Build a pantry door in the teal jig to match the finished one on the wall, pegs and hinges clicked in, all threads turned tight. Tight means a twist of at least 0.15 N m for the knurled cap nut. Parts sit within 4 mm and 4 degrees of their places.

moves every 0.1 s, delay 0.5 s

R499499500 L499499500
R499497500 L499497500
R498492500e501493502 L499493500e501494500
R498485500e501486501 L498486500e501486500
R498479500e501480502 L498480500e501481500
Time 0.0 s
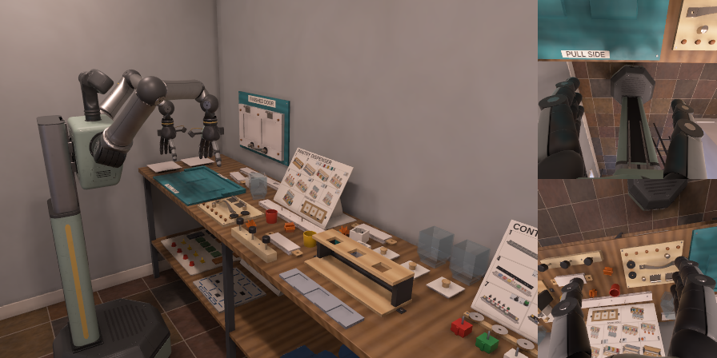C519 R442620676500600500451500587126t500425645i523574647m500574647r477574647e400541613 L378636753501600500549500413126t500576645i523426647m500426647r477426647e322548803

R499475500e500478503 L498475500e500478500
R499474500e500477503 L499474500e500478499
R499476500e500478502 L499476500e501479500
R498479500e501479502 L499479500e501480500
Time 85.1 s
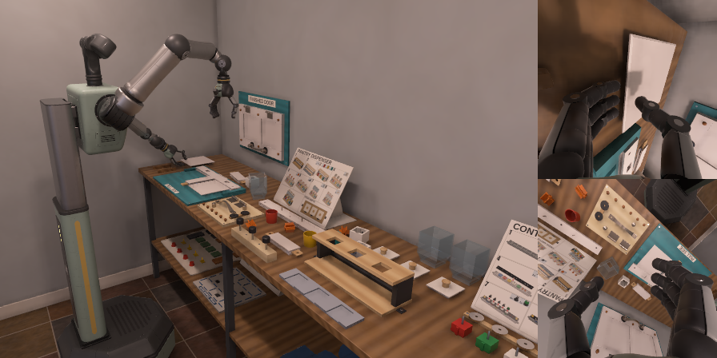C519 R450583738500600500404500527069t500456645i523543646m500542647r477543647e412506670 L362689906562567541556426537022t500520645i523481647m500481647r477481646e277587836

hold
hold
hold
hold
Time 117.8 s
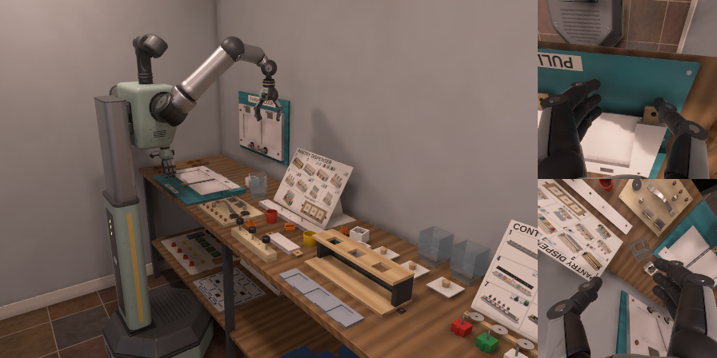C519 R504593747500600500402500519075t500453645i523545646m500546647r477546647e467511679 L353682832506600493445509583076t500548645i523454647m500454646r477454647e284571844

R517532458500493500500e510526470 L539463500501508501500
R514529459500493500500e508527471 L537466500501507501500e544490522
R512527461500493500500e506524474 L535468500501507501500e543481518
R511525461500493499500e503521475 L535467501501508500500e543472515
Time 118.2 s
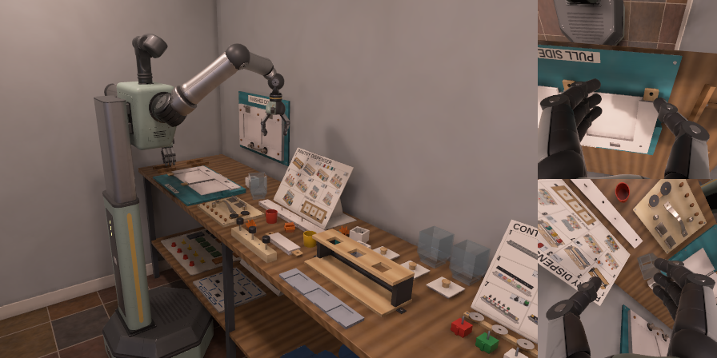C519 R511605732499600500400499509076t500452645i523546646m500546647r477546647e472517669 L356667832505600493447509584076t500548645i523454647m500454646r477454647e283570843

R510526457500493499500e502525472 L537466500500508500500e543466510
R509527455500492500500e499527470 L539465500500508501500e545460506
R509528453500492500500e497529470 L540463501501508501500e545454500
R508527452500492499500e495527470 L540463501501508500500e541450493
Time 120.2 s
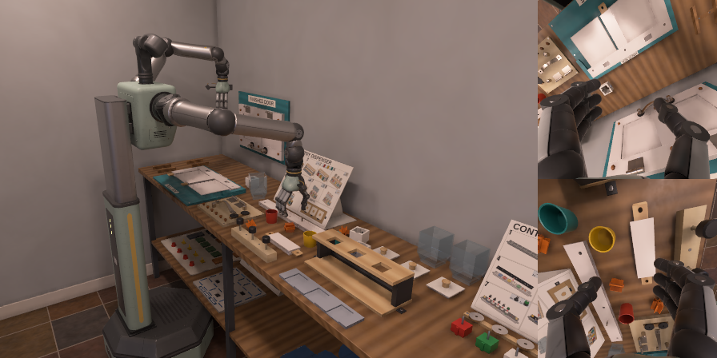C519 R526662631500600501412500453076t500452645i523546646m500546647r477546647e459568610 L441589834500600499504501600076t500548645i523454647m500454646r477454647e364509829

R498526499
R498515500
hold
hold
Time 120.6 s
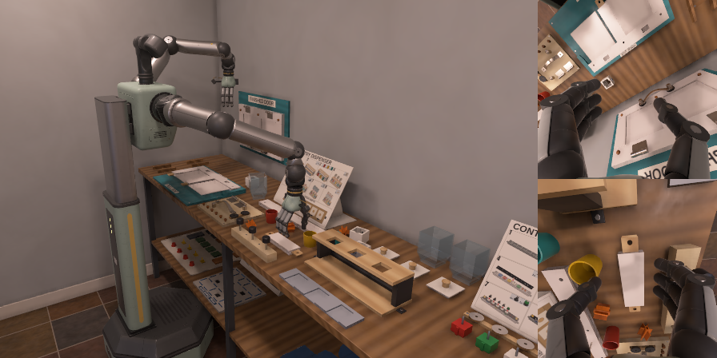C519 R526676615499600501415500447076t500452645i523546646m500546647r477546647e460570611 L447583834500600500509500600076t500548645i523454647m500454646r477454647e370507823

R498498500
hold
hold
hold
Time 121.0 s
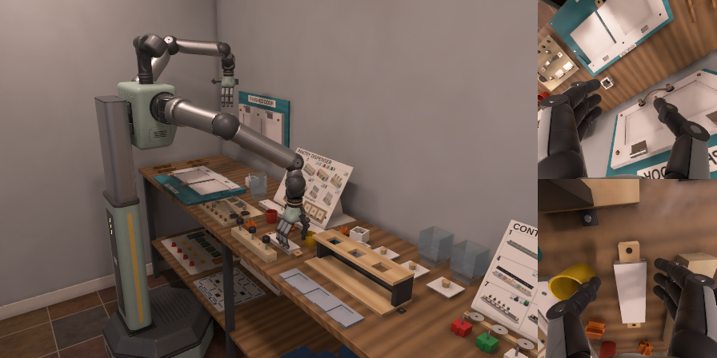C519 R526686615499600500416500446076t500452645i523546646m500546647r477546647e463573614 L447583834500600500509500600076t500548645i523454647m500454646r477454647e371507823

R498498500 L498500500
R497497501 L497501501
hold
L497500501
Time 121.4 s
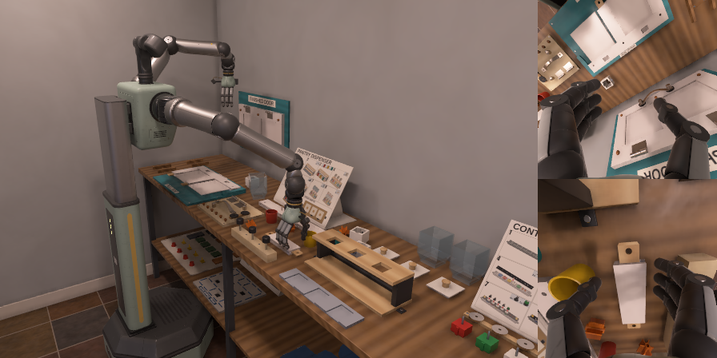C519 R526686615500600500416500446076t500452645i523546646m500546647r477546647e463573614 L447583834500600500509500600076t500548645i523454647m500454646r477454647e371507823

hold
hold
R492498505
R486498509
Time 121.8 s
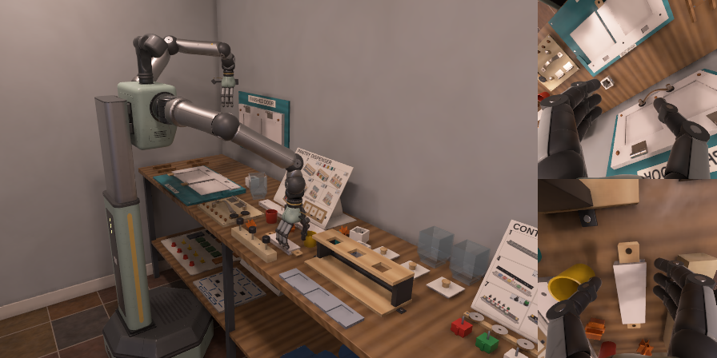C519 R526686615500600500416500446076t500452645i523546646m500546647r477546647e462573613 L447583835500600500509500600076t500548645i523454647m500454646r477454647e370507823

R488505508
R493514504
R497519502
R499516501
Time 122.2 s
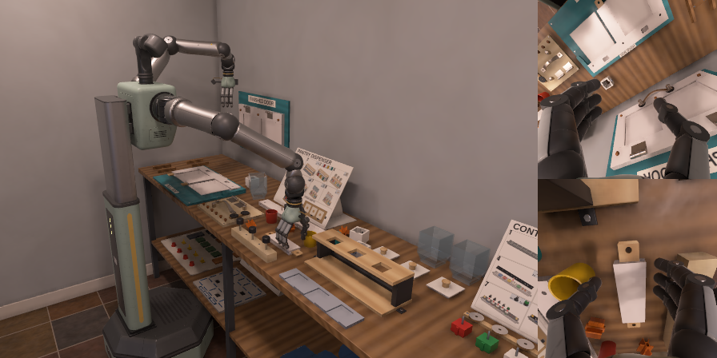C519 R526686615500600500416500446076t500452645i523546646m500546647r477546647e462572613 L447583835500600500509500600076t500548645i523454647m500454646r477454647e370507823

R499509500
R498502500
hold
hold
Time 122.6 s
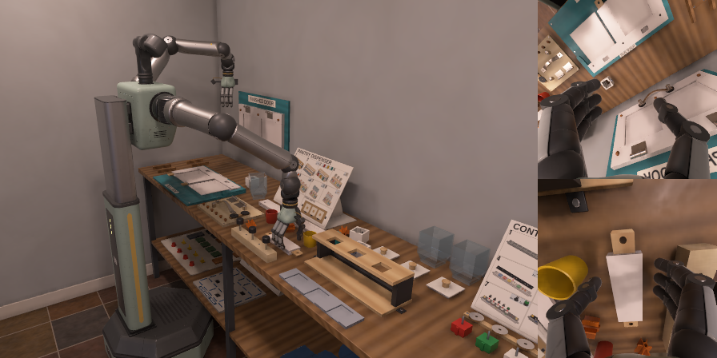C519 R522689618500600500416500446076t500452645i523546646m500546647r477546647e461573612 L446583835500600500509500600076t500548645i523454647m500454646r477454647e370507823

hold
hold
Rt500503500i500496500m500497500r500497500
Rt500505500i500495500m500495500r500495500
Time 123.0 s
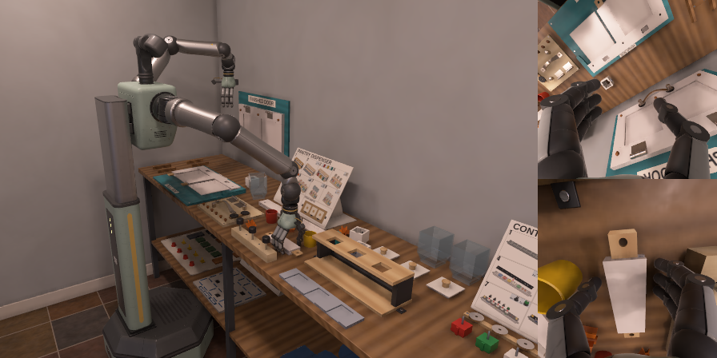C519 R522694618500600500416500446076t500452645i523546646m500546647r477546647e463574614 L447584835500600500509500600076t500548645i523454647m500454646r477454647e370507823

Ri500495500
Rt500504500i500495500m500495500r500495500
Rt500504500i500495500m500495500r500495500
Rt500504500i500495500m500495500r500495500
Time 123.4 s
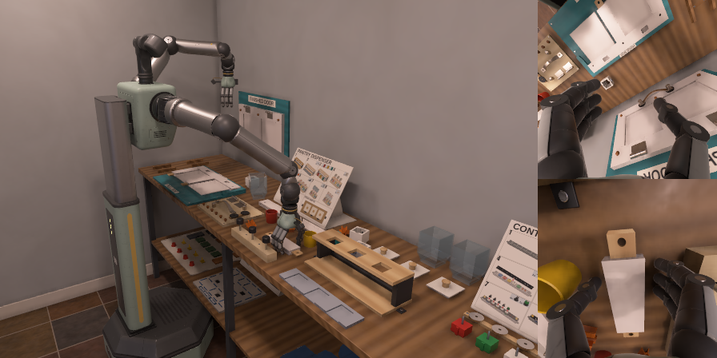C519 R522693618500600500416500446076t500452645i523546646m500546647r477546647e463574614 L447583835500600500509500600076t500548645i523454647m500454646r477454647e370507823

Rt500505500i500495500m500495500r500495500
Rt500505500i500495500m500495500r500495500
Rt500505500i500495500m500495500r500495500
Rt500505500i500495500m500495500r500495500
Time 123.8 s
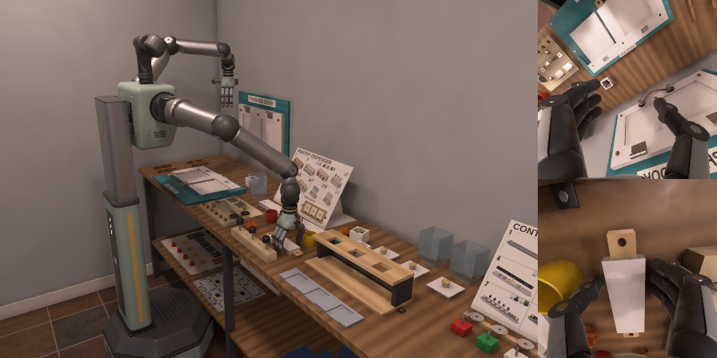C519 R522693618500600500416500446066t500457645i523540646m500541647r477541647e463574614 L447583835500600500509500600076t500548645i523454647m500454646r477454647e370507823

Rt500505500i500495500m500495500r500495500
Rt500500499i500501500m500495500r500495500
Rt500505499i500498499m500498499r500497499
Rt500517496i500493498m500493498r500493498
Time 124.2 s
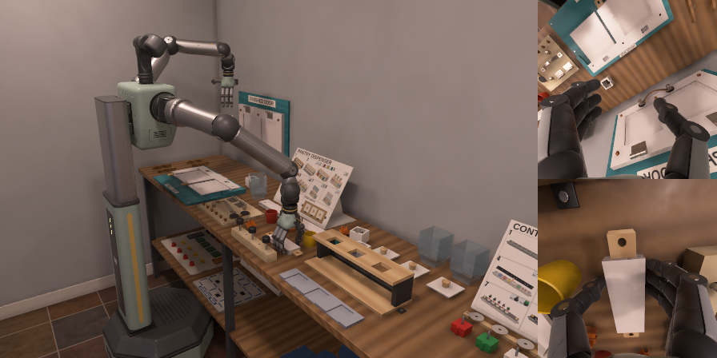C519 R522693618500600500416500446058t500461645i523535646m500536647r477536647e463574614 L447583835500600500509500600076t500548645i523454647m500454646r477454647e370507823

Rt500527493i500487497m500488497r500489497
Rt500529491i500486497m500486497r500487497
R499493500i500485497m500485497r500486497
R499482500r500485497
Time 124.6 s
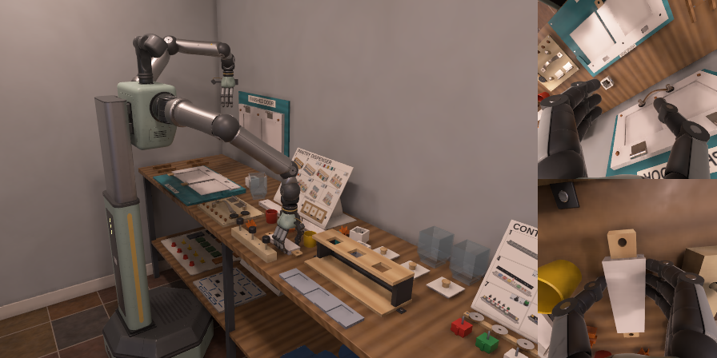C519 R522693618500600500416500446052t500462645i523533647m500532647r477532647e463574614 L447583835500600500509500600076t500548645i523454647m500454646r477454647e370507823

R498472500t500527492
R499464501
R499459501
R499456500
R496460504500502500500
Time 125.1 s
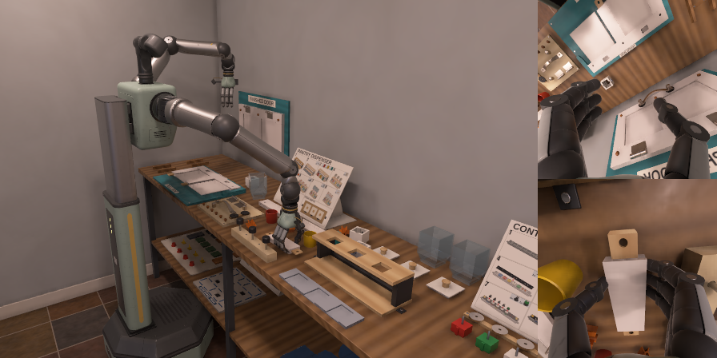C519 R522690618500600500416500446049t500465644i523531646m500532646r477532647e461573612 L447583835500600500509500600076t500548645i523454647m500454646r477454647e370507823

R491469511500507500500
R485479520500511500500
R479487529500515500500
R476492534500518500500
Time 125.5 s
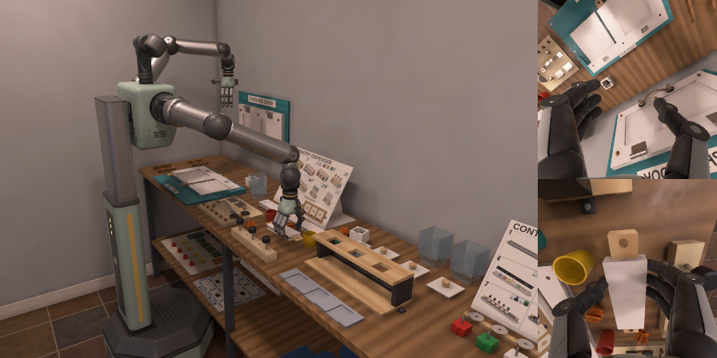C519 R522674618500600500416500446049t500465644i523531646m500532646r477532647e455571607 L447583835500600500509500600076t500548645i523454647m500454646r477454647e370507823

R475495535500519501500
R475497535501520501500
R476498535501519501500
R476497534501519500500
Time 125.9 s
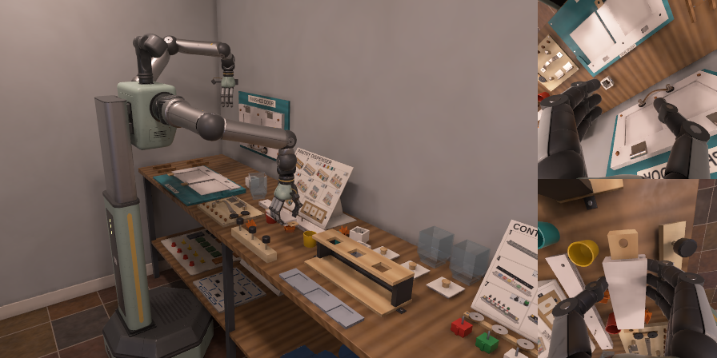C519 R516665626501600500409500459049t500465644i523531646m500532646r477532647e450571603 L447583835500600500509500600076t500548645i523454647m500454646r477454647e370507823

R475497534500519500500
R475497534500519501500
R476497534501519501500
R476497534501519500500
